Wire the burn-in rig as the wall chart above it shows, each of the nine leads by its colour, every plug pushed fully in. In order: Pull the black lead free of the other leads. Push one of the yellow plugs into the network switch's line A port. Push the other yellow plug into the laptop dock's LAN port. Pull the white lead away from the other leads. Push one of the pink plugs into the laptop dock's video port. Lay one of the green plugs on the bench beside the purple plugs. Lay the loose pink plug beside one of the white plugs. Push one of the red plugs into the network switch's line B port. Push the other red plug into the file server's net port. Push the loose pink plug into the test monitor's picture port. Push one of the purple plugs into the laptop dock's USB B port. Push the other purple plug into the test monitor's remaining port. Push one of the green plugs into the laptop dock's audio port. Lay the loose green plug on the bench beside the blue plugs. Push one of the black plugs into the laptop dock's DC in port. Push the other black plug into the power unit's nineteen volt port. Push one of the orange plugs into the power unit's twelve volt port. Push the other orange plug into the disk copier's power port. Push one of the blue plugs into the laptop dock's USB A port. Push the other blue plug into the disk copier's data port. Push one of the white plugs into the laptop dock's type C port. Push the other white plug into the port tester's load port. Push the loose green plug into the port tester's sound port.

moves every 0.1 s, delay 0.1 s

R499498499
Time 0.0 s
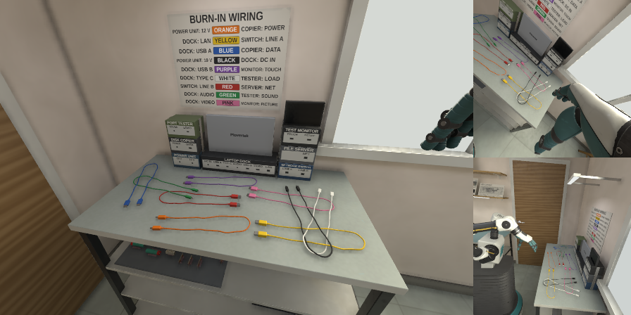C528 R573531297500600500503500600096t515488623i521606624m504606625r487607622l472604602e595498198 E502517

R499496499
R498492498e502496499
R498486497e502488497
R498480497501500500500e503481497
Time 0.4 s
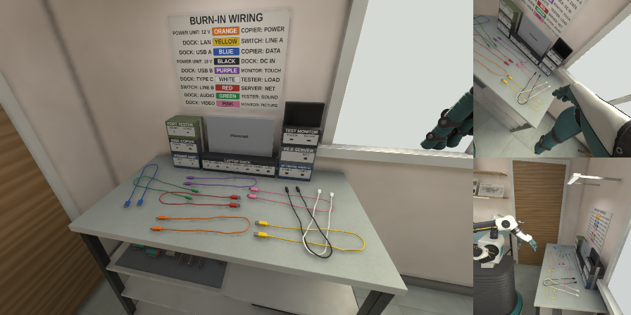C528 R573530297500600500503500600096t515488623i521606624m504606625r487607622l472604602e595498199 E502517

R499477498e502477497
R499474499e500475498
R499472499e498474498
R498473500e499475498
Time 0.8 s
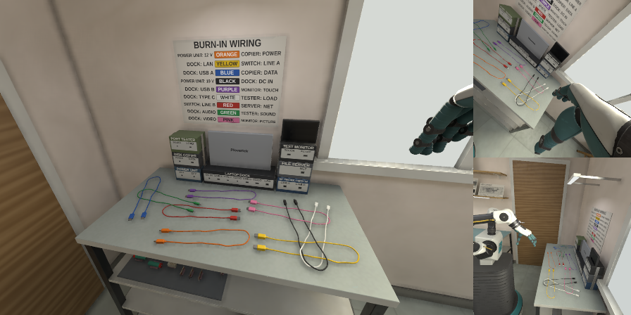C525 R573531302500600500503500600096t515488623i521606624m504606625r487607622l472604602e594499203 E502517

R498476500e500476499
R499480500e502478499
R499480500e502478499
R499478500e501478499
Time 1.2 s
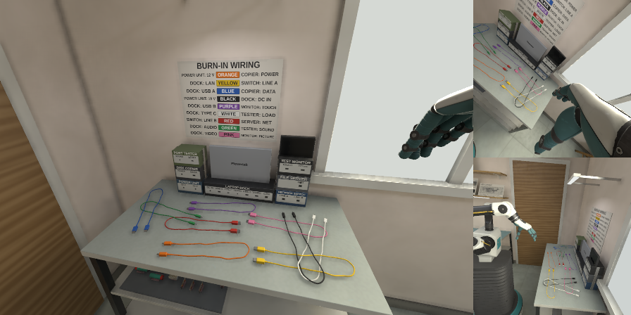C523 R573532307500600500503500600096t515488623i521606624m504606625r487607622l472604602e593499208 E502517

R499478500e501478499
R498479500e501478499
R498477501e501477499
R499477501e501477500
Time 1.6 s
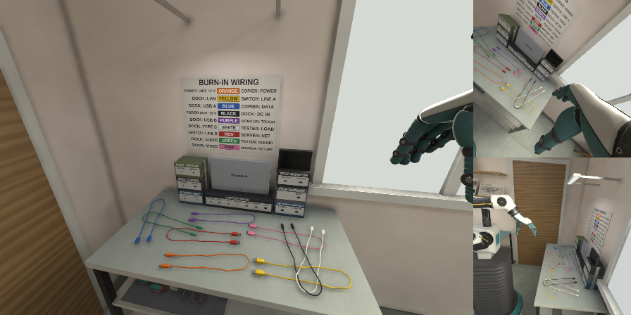C521 R573534312500600501503499600096t515488623i521606624m504606625r487607622l472604602e593499212 E502517

R499479501e502478500
R499479500e502478500
R499477501e501477500
R498477501e501477500
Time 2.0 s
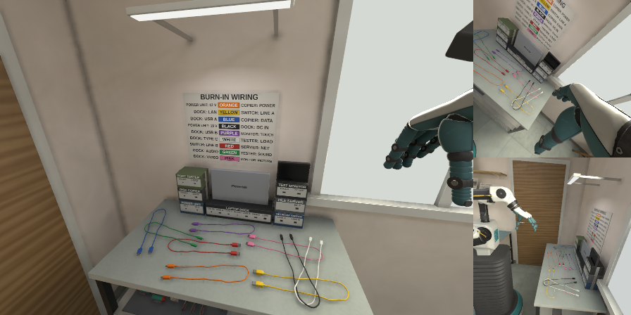C520 R574535316500600500503500600096t515488623i521606624m504606625r487607622l472604602e592499215 E502517

R498479501e501478501
R498479501e502479500
R499481501e503480501
R499486501e505481501
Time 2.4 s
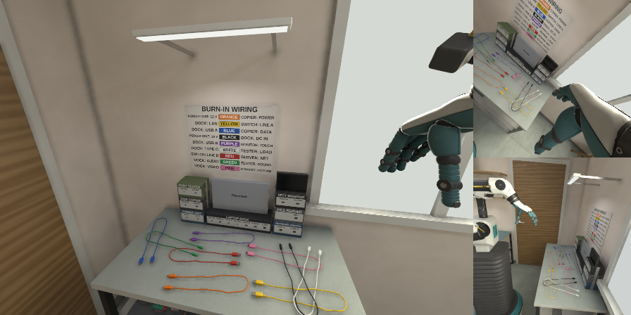C519 R574536319500600501503499600096t515488623i521606624m504606625r487607622l472604602e592499218 E502517

R499492501499500500500e505488501
hold
hold
hold
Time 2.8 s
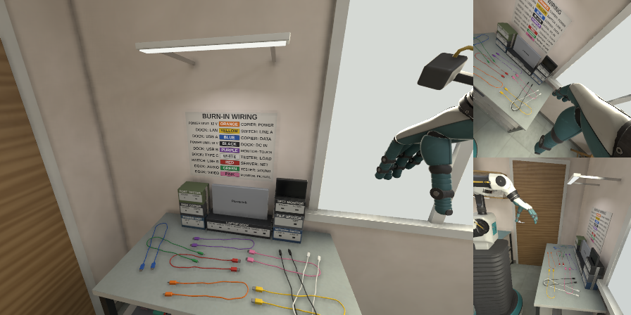C518 R574539320500600500503500600096t515488623i521606624m504606625r487607622l472604602e593498220 E502517

hold
R498497500
E500504
E499524
E499555
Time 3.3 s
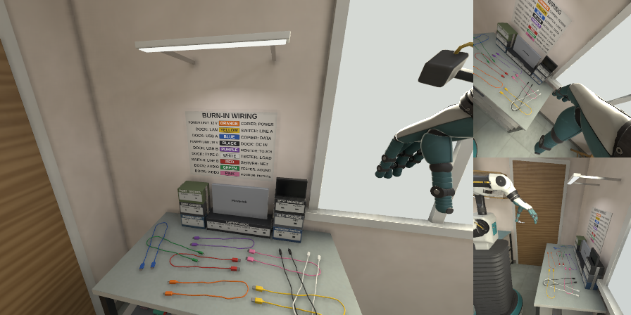C518 R574538320500600500503500600096t515488623i521606624m504606625r487607622l472604602e593498220 E502518

E498584
E498598
E498589
E498561
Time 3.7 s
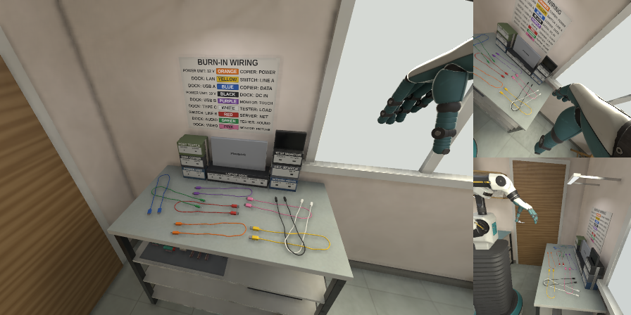C535 R573532321500600500503500600096t515488623i521606624m504606625r487607622l472604602e593491221 E502534

hold
hold
hold
hold
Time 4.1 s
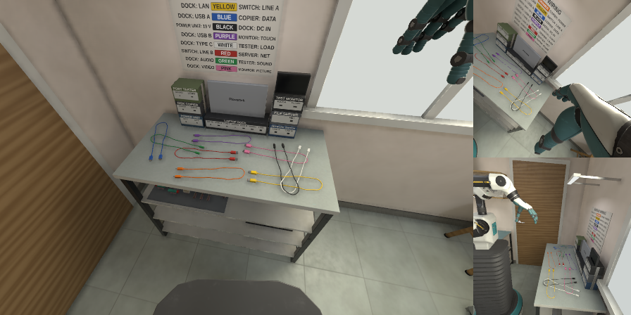C547 R573527323500600500502500600096t515488623i521606624m504606625r487607622l472604602e593487223 E501546

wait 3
Ri499500500m500495500r500499500
Ri497500500m500471496r500482501l500495503
Ri495500500m501447477r501452490l503467506
Rm502449460r502438461l507440489
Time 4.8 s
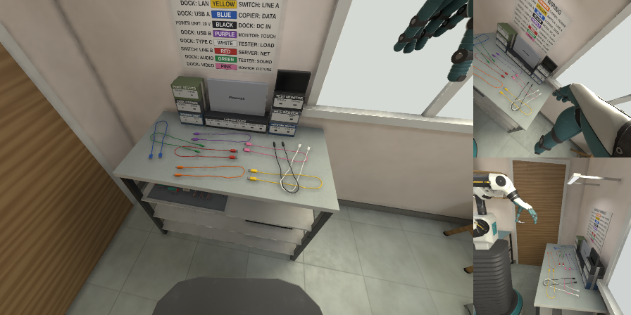C547 R573527323500600500502500600096t515488623i520606624m504596625r487601622l472603603e593486223 E501546

Ri497500500m502470456r502458450l507444459
Rr501484463l502473455
Rm500499490r501498482l501496474
Rm500500497r501500493l500501493
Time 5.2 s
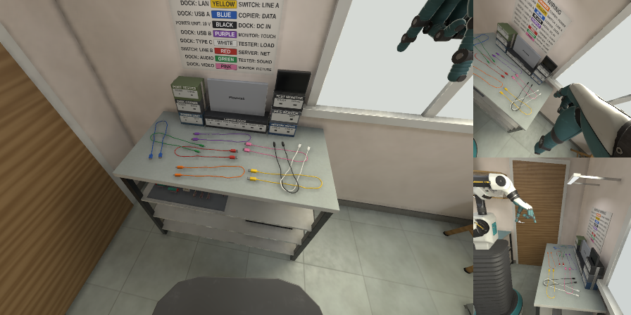C547 R573527323500600500502500600072t515488623i515605624m506544577r490540574l479537570e593486223 E501546

Rr500500498l501500498
R498499501r500500498
R496499502501500503500r500500498l500500498
R492500505502501507500l500500498
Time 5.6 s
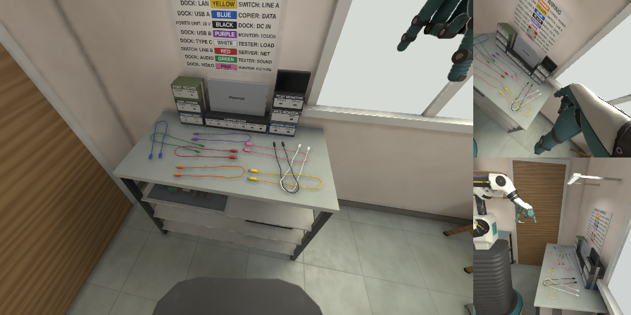C547 R572527323500600500502500600072t515488623i515605624m506544575r490540568l479539562e593486223 E501546

R488501507502502511500l500500498
R485501509502503515500
R483499512503503519500
R481498514503504523500
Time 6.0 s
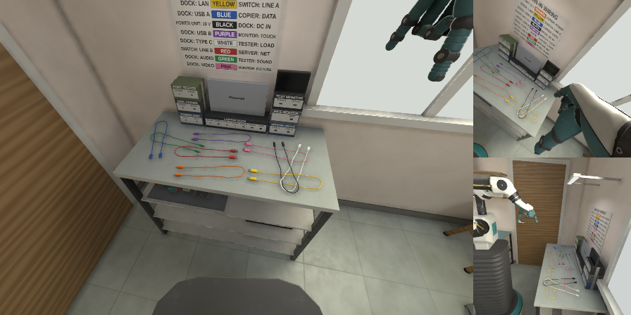C547 R568527326485599503505498600072t515488623i515605624m506544574r490540566l479539560e596488224 E501546

R480496515503506527500
R481494517502508531500
R484491519501510535500
R487488521499512539500
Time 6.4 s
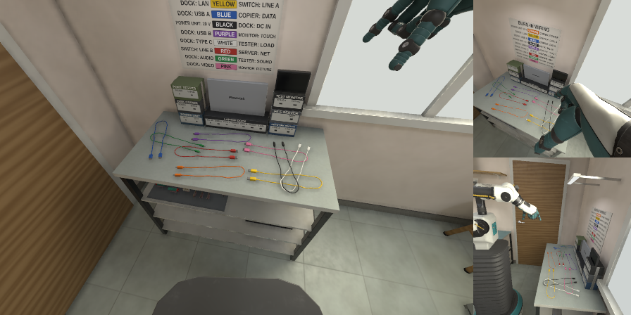C547 R559526332449585509514498599072t515488623i515605624m506544574r490540566l479539560e603494228 E501546

R493486523497514543500
R502485525495516546500
R511488527493518549500
R522492529490520551500
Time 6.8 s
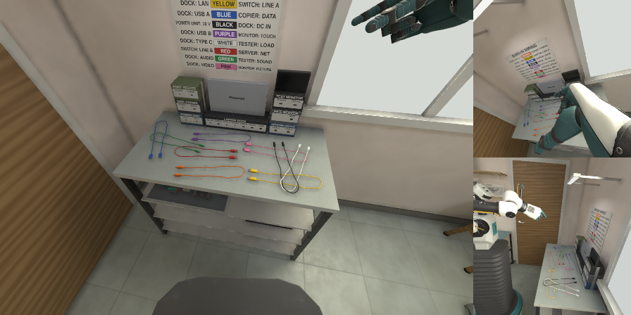C547 R555519342412541521530516594072t515488623i515605624m506544574r490540566l479539560e613505233 E501546

R533501530486521553500
R543512531483523554500
R551527531480525556500
R555545528476526557500
